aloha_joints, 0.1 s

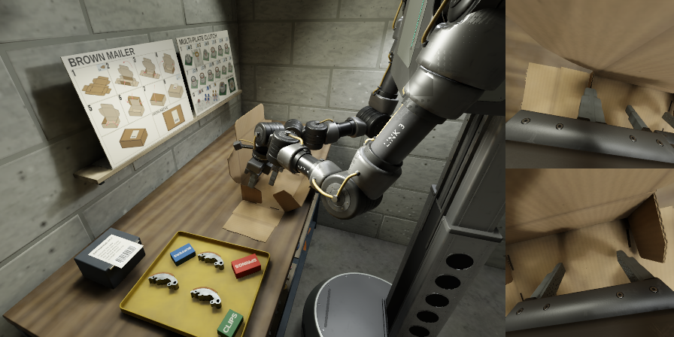R joints 7 2 -36 89 30 -80 12, 463 -120 29, 27 -3 -96, -9 -100 1, 96. L joints 17 0 -37 87 -8 -86 39, 509 43 86, 31 -3 -95, -10 -99 0, 0. Torso joints 927. Base. Camera 245 743 604, 30 -80 -52, -94 -33 -3
[0.294, -0.002, -0.645, 1.526, -0.134, -1.497, 0.677, 0.00, 0.117, 0.039, -0.625, 1.555, 0.518, -1.401, 0.201, 0.87, 0.927, 0.000, 0.000, 0.000]

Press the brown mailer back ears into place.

[0.296, -0.002, -0.646, 1.512, -0.133, -1.487, 0.677, 0.00, 0.138, 0.208, -0.758, 1.823, 0.609, -1.543, 0.262, 0.51, 0.928, 0.000, 0.000, 0.000]
